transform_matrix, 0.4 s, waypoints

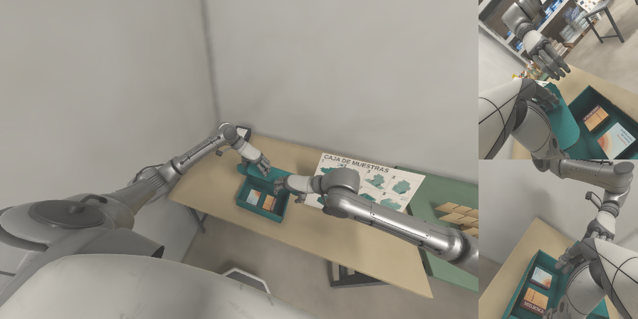R 490 -55 1011, 5 9 -99, 20 97 10, 71, tips 12 8 134, 25 94 135, 6 95 135, -12 95 131. L 583 110 1006, 11 -19 -98, 18 97 -17, 100, tips 9 8 134, 25 -110 135, 6 -108 136, -12 -111 131. Base. Camera 128 26 1613, 61 22 -76, 33 -94 0
right matrix: -0.979 0.200 0.049 0.490 0.203 0.975 0.090 -0.055 -0.029 0.098 -0.995 1.011; gripper: 0.071; thumb: 0.012 0.008 0.134; index: 0.025 0.094 0.135; middle: 0.006 0.095 0.135; ring: -0.012 0.095 0.131
left matrix: -0.978 0.178 0.110 0.583 0.155 0.970 -0.188 0.110 -0.140 -0.167 -0.976 1.006; gripper: 0.100; thumb: 0.009 0.008 0.134; index: 0.025 -0.110 0.135; middle: 0.006 -0.108 0.136; ring: -0.012 -0.111 0.131
base: 0.000 0.000 0.000

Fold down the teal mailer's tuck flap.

right matrix: -0.993 -0.094 0.078 0.534 -0.081 0.984 0.159 -0.066 -0.091 0.152 -0.984 1.025; thumb: 0.011 0.008 0.134; index: 0.025 0.095 0.135
left matrix: -0.977 0.180 0.112 0.584 0.158 0.972 -0.176 0.110 -0.140 -0.154 -0.978 1.003; gripper: 0.101; middle: 0.007 -0.108 0.136; ring: -0.012 -0.110 0.131
